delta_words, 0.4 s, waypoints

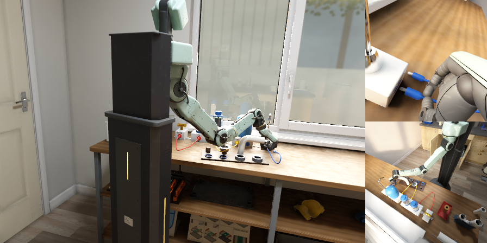R 569 515 1477, -4 97 22, 94 11 -32, 0, tips 20 47 129, 25 64 131, 8 54 75, -14 52 67. Base. Camera 542, 1 23 97, 100 -4 0

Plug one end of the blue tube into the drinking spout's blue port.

R up 1 tipaway 0t504514492i503487492m500500500r500500499 B500500500
